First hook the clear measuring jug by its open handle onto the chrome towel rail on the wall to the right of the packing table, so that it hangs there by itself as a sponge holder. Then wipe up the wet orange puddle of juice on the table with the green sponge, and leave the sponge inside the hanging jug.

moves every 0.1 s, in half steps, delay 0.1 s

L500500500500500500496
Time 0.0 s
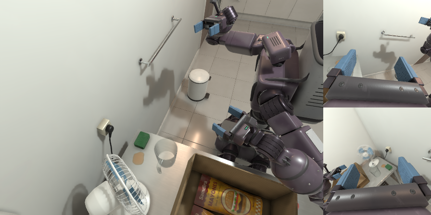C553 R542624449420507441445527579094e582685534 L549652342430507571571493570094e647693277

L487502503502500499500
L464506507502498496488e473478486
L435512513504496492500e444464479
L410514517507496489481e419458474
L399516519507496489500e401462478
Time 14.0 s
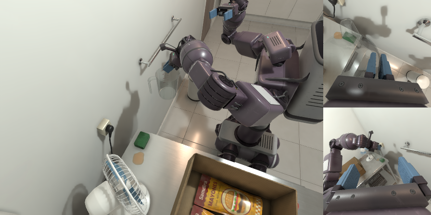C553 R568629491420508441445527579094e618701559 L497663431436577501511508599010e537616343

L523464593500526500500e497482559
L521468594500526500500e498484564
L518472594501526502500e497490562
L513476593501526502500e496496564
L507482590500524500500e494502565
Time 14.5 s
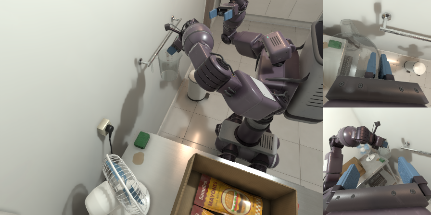C553 R568629491420508441445527579094e618701559 L503654457438577517535507593010e536612361

L503488591500524500500e496504571
L500494591500524500500
L496498589500522503500
L493500589501522502500
L496500579500520500500
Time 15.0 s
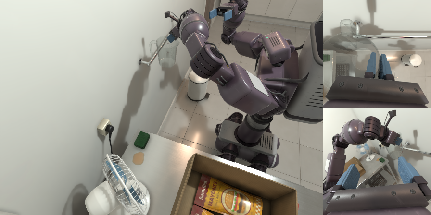C553 R568629491420508441445527579094e617701560 L503652484444577531556508582010e534616383

L496500561500514500500e504510551
L497500537501508502500
L499496514501504502500
hold
hold
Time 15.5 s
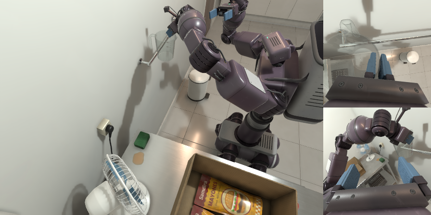C553 R568629491420508441445527579094e617701560 L502652494447577536563507578010e535617390

L500500500498500501500
L500508500498502501500
L500518500500506500500
L499534498503508500500
L499550498503510500500
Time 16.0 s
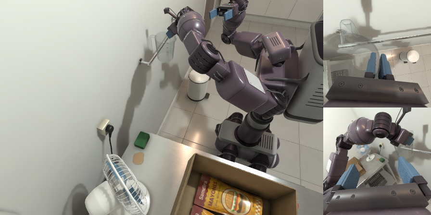C553 R568629491420508441445527579094e617701560 L502655494448576538565507576010e534618390

L500560497504508505500
L503560497503502510500
L506556498503500513500e493512498
L506554498506500516500e496508501
L503554497508500519500
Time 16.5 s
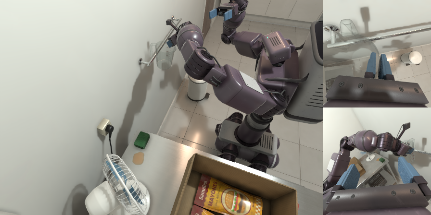C553 R568629491420508441445527579094e617701560 L503670493443571543567510573010e530624387

L502554499509500521500
L500552500508500522500
L502550499508500522500
L499546498508500522500
L496542501509500521500
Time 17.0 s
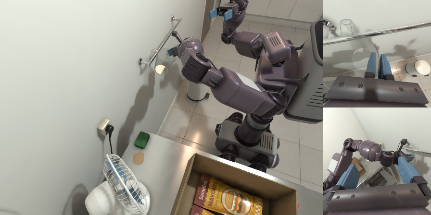C553 R568629491420508441445527579094e617701560 L503685493431554548565516574010e527630389

L494540502508500519500
L493536504508500519500
L494528502507500518500
L496524501504500515500
L498514501503500510500
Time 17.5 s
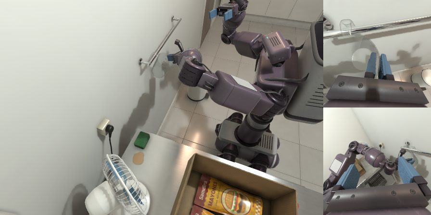C553 R568629491420508441445527579094e617701560 L502695494423538552562522576010e524639392

L500506500
hold
hold
L500500500500500500524
hold
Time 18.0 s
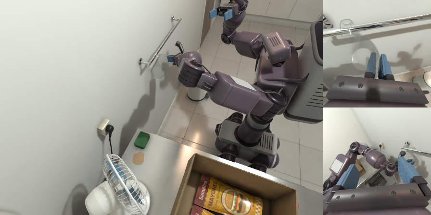C553 R568629491420508441445527579094e617701560 L501696494422535552561522576010e524641393

hold
L500498500
hold
hold
L503494497
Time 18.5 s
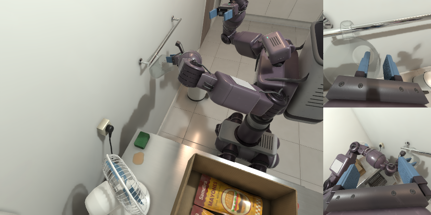C553 R568629491420508441445527579094e617701560 L501696494422535552561522576034e524641393

L511482494500498500500
L519466489
L527452485502496499500
L526452475502492499506
L517460465502486499500
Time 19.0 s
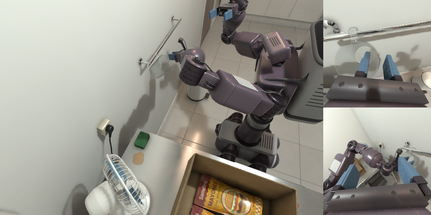C553 R568629491420508441445527579094e617701560 L506688491421535551559522578034e525636391

L502474446503478497523e506474476
L485490426505470496500e502482467
L475502414505466496522e495494460
L471508409506464495500e493502457
L469514409506464495518e493506457
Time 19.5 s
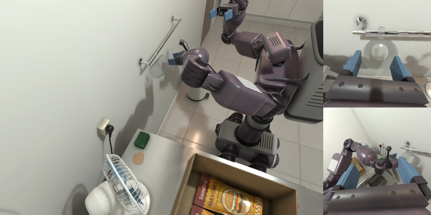C553 R568629491420508441445527579094e617701560 L504684473412536531539517590073e526631383

L467516410506464498500e492510460
L467524410505464496507e492514462
L464528413506462495500
L464534416506462495500
L462536417505464496500
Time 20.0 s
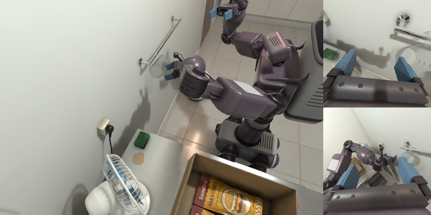C553 R568629491420508441445527579094e618701559 L495690448408539502507510599094e524634371

L462540420505464496500
L462544420506464495500
L462546420507464496500e493526467
L460546421506464498500e494526474
L462546423505464496500e494530474
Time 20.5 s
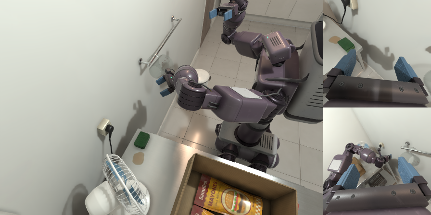C553 R568629491420508441445527579094e617701560 L483702424414543471470504595094e521643360

L462548423506464495500e495530473
L463548421506464495500
L463548421506464495500
L462548423506464495500
L463548424506464498500
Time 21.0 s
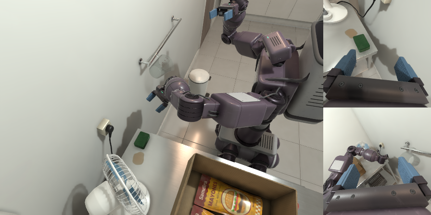C553 R568629491420508441445527579094e618701559 L472716403431549447440501580094e520652352

L466548424506464498500
L464546423506464495500
L463546424506464495500
L464548426506464495500e498528491
L469542435505470496500
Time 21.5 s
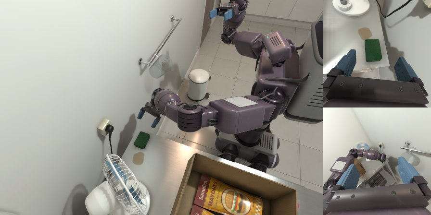C553 R568629491420508441445527579094e618701559 L463728384452555431418500557094e519659347

L476530450504476499500
L487520469504484499500
L494508487
hold
hold
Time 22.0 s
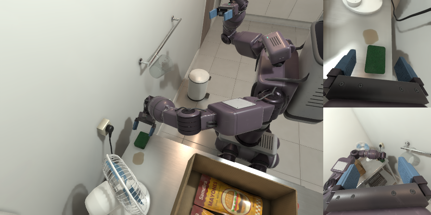C553 R568629491420508441445527579094e617701560 L459734374465558426410500543094e519664346

hold
L496512495500498500500
L493524488
L492538484499496498500
L489544481498494501494
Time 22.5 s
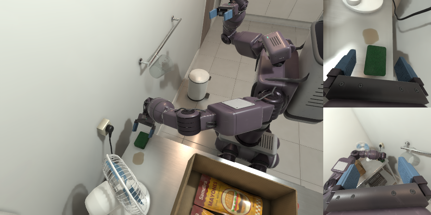C553 R568629491420508441445527579094e617701560 L457738372466558426409500542094e519667347

L493546485
L495540491500498500492
L498530494
L499522498
L500512500
